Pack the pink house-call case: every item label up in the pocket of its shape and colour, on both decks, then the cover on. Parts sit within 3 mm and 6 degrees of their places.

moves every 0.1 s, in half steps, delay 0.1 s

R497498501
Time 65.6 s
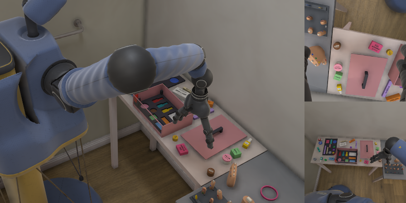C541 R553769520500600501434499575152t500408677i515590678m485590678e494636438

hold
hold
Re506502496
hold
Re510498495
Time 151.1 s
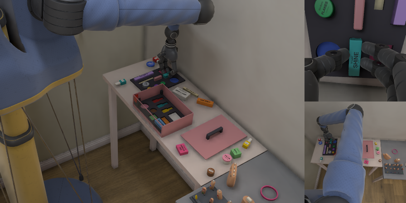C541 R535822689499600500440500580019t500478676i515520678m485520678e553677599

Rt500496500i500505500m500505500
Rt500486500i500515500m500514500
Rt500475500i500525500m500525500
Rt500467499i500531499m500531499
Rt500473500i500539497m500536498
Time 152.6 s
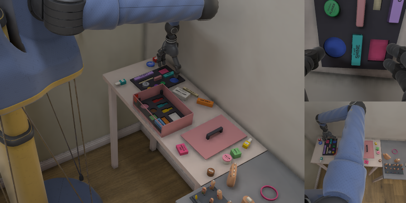C541 R537810687502600503439499579107t500434677i515564678m485565678e559668593

R554442439510496491500e545450423
R569466423510494489500
R572488420510494489500
R575500417510494491500e537492394
R575506419510494491500e531492398
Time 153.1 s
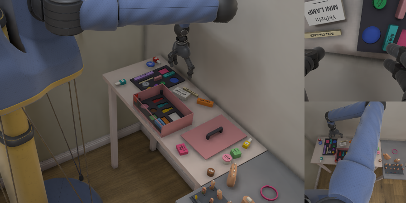C541 R556802666511599513435497576107t500434676i515564678m485565678e571659566

R558526436508496490500
R540546455507498492500
R520548475504498495500
R505538491
R498518499501500498500
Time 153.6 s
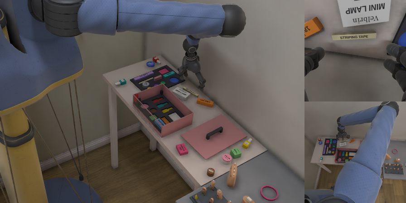C541 R567813656516597518433497574107t500434676i515564678m485564678e573664554

R496504500
hold
hold
hold
hold
hold
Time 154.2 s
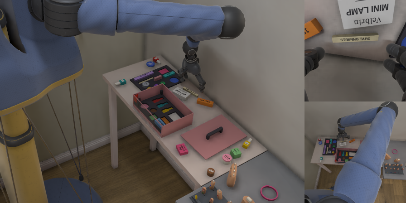C541 R566814656516597519433497574107t500434676i515564678m485564678e573665554

R497496501
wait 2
R496496500
hold
R497504501
R496518499e495516507
R496530499e494522511
R496536499e494526511
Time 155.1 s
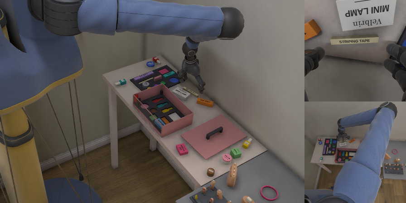C541 R566817656516597518433497574107t500434676i515564678m485564678e573667555

R494534498e495524509
R498522499e495518507
R498510499e497514501
R496502499
hold
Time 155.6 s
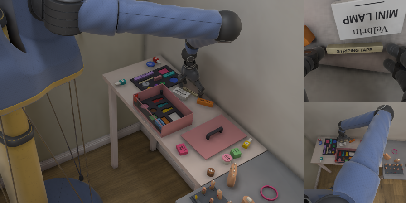C541 R566823656516597518433497574107t500434676i515564678m485564678e572671557

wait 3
Rt500504500i500495500m500494500
hold
Rm500494500
Rt500502500i500496500m500496500
Rt500502500
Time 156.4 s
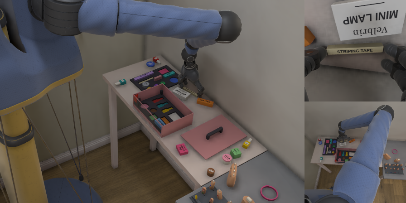C541 R566823656516597519433497574098t500438676i515559678m485558678e572671557

Rt500503500
Rt500501500i500499500m500498500
Rt500504500i500496500m500495500
Rt500508500i500492500m500493500
Rt500509500m500493500
Rt500510500i500489500m500493500
Rt500507500i500491500m500497500
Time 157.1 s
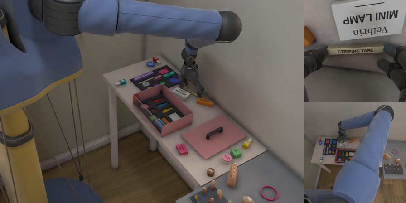C541 R566823656516597519433497574090t500441676i515558678m485550678e572671557

R498486499t500505500i500492500m500500501
R498468499t500503500i500493500m500502500
R490444505498490499500t500502500i500494500m500503500
R475422510496476500500i500495500e507444505
R447424521495462502500t500502500m500502500
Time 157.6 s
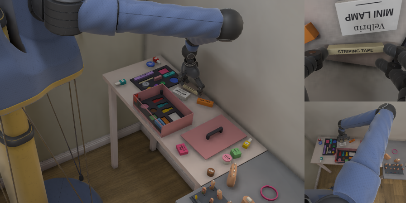C541 R565817656516597519431497572091t500441676i515558678m485549678e573667555

R416450531495450502500t500502500i500496500m500502500
R397474537495442502500e490476552
R394490538495438502500t500502500e484486562
R394496538497436503500e485500552
R393500535499434504500t500501500m500501500e486528538
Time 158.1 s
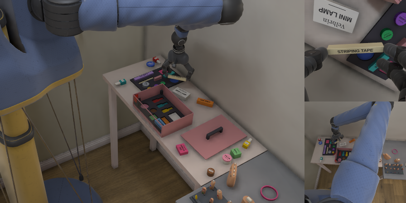C541 R540805665504598519403499525092t500440676i515558678m485552678e570656569

R391498535500432504500
R394494538505436504500
R395508536506442502500
R405526533506450502500i500497500e474520559
R427540524506460502500
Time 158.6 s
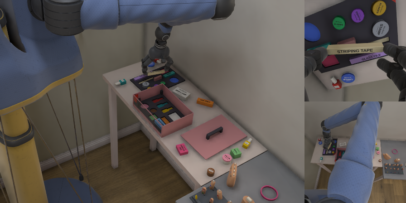C541 R511807675490598520406497465093t500439676i515558678m485552678e564661583

R459550513504472501500
R489546502502486501500
R498534499e496542494
R498520499502500501500e500532487
Re501516492
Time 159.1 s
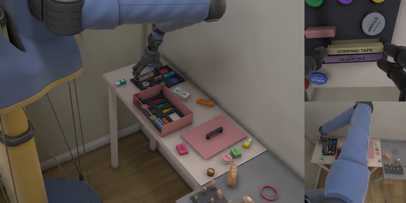C541 R504819677485597519414497449093t500439676i515558678m485552678e562670586

hold
hold
hold
R498498499
hold
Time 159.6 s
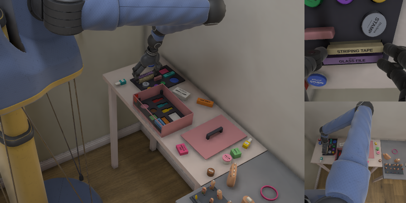C541 R503820677485597520414497449093t500439676i515558678m485552678e562670586

R499498497
R499498497
hold
hold
R500498504
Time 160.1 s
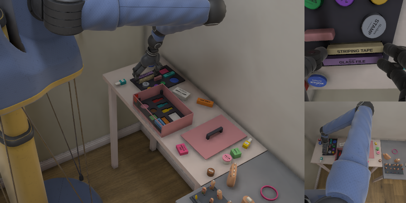C541 R504820677485597520414497449093t500439676i515558678m485552678e562670586

R502498507498500499500
R500500504
R499504502
R498506499
R498504499
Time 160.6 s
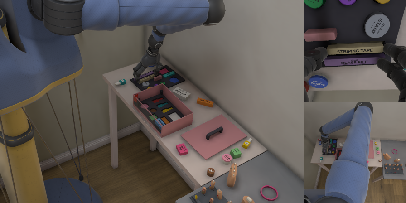C541 R504821678485597519414497449093t500439676i515558678m485552678e561671587

R498502499
R496504499
hold
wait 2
Ri500498500
Rt500501500i500499500
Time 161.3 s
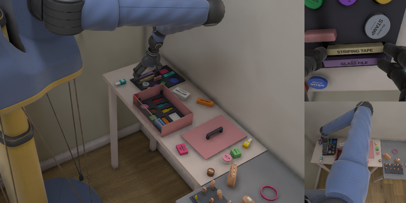C541 R504821678485597519414496449094t500439676i515558678m485552678e561671587

Rt500499500i500501500
Rt500498500i500502500m500502500
Rt500496500i500504500m500504500
Rt500495500i500505500m500506500
Rm500514500
Rt500499500m500515500
Rm500513500
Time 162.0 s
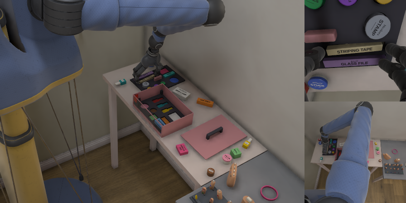C541 R505821678485597519414496449104t500434676i515563678m485557677e561672587

Rm500504500
R497496501m500498500
R497486501m500496500
R497474501
R498466499
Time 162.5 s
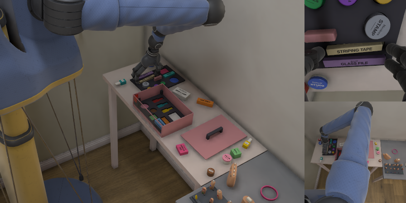C541 R504820678485597519414497449108t500434676i515564678m485565677e562670586

R498466499
R497480501
hold
hold
hold
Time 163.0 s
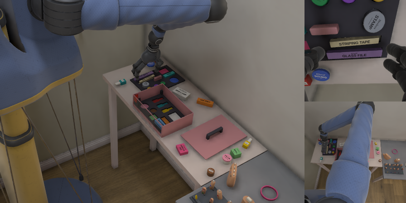C541 R505815678485597519414497449107t500434676i515564678m485565677e563667586

hold
hold
R495494502505506504500
R493494508507514509500
R493510506506516513500e510526467
R497528503506516513500e505540470
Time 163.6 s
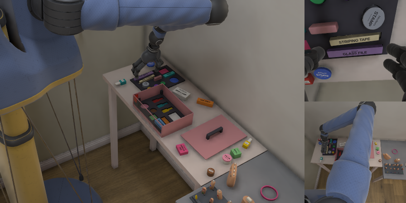C541 R504815679482596523411494455107t500434676i515564678m485565677e564671581

R497530501505510508500e502536477
R496524500
R494512500
R491500497
R489500494m500499501
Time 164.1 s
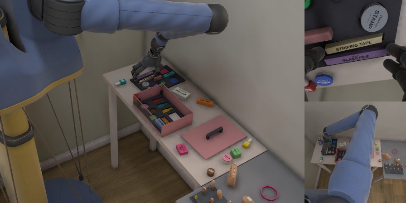C541 R503821679479594527409491460108t500434676i515564678m485565677e564676578

R491500495t500501501
R490500492t500502501
R490500492
hold
Rt500503501
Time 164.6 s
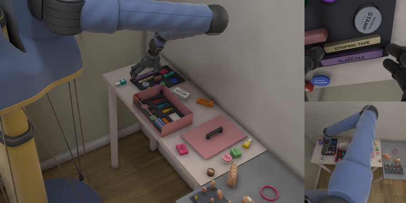C541 R501821678479594527409492460109t500433677i515564678m485564678e564676578

R497496501t500504501
R501492503
R501476503t500503500
R499460502t500500499
R497458501t500499499
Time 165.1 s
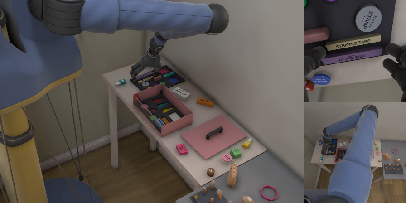C541 R502817678479594527409491460105t500436677i515564678m485564678e565673577

R497468501
R496482500t500499500
Rt500499500
hold
hold
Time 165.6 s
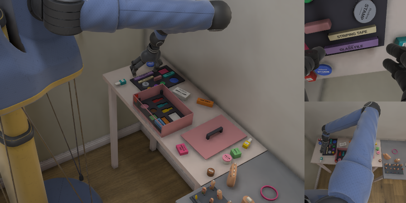C541 R502812678479594527409491460106t500435677i515564678m485564678e566671576

R501474498499498497500t500504500i500496500m500496500e503476503
R506450496500494496500t500512500i500488500m500489500e505458504
R527434484497488490500i500488500m500489500e512440490
R553432466496482488500t500508500i500488500m500488500e517426476
R582452451493478485500t500504500i500488500m500488500
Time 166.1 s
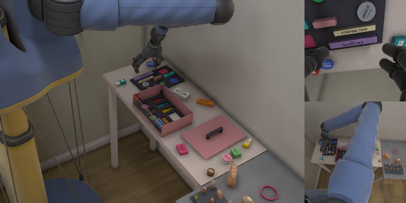C541 R507801676482595525411495454086t500445677i515553678m485554678e569657574

R600478443492474482500t500504500i500488500m500488500
R606494439490470479500t500507500i500488500m500488500
R604498438489468479500t500511500i500488500m500488500
R606496439486466480500t500512500i500488500m500488500
R606496439486466480500t500512500i500489500m500489500
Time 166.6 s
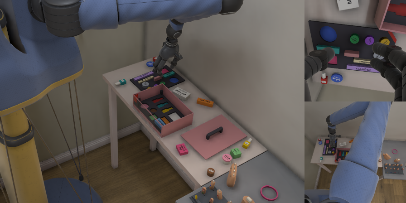C541 R535797659494599514428505431057t500456677i515535678m485536678e572645566

R604496438486466480500t500512500i500495500m500494500
R604498438483466481500t500501500i500499500m500498500
R604504438483468483500t500503499i500496499m500495499
R603512440484472486500t500504500i500498500m500498500
R583540449487476489500t500505500m500499500
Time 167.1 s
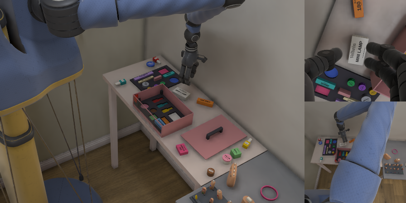C541 R566798641508600500454504411038t500466676i515527678m485526678e572638561

R555566465491480490500t500504500
R528566481492488493500i500498499m500498499
R508548495496494494500t500505499i500495499m500496499
R497522501t500501500i500501500m500501500
Ri500502501
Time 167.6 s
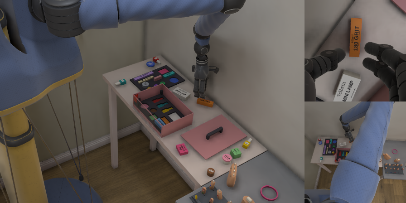C541 R577812635513599495466500406030t500472676i515524677m485524677e572646565

R496498499
hold
hold
hold
hold
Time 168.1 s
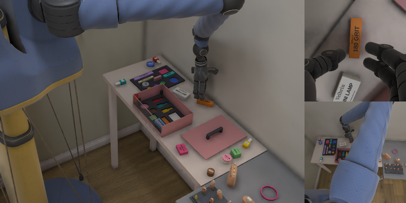C541 R577813635514599495466500406031t500472676i515526678m485526678e572647566

hold
hold
R496494500
R495494502
hold
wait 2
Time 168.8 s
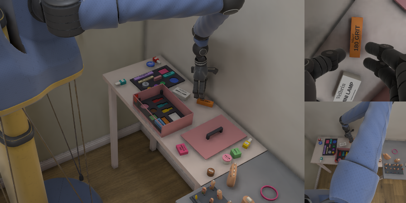C541 R577813635514599495466500406031t500472676i515526678m485526678e571647566

R498510499
R500524500e504552484
R500530500e505570474
R499530497e503566474
R498522499e501552485
